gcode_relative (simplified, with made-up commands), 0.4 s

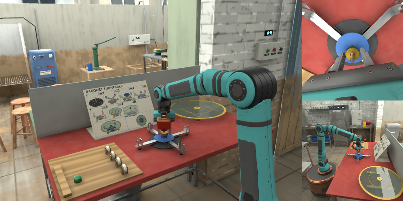R 682 111 57, 0 0 -100, -37 -93 0, 47. Camera -443 540 626, 91 -29 -30, -31 -95 -3

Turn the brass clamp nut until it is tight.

G91 G1 X-0.1 Y0.8 Z-0.3 A0.2 B-0.1 C8.7 S33.6
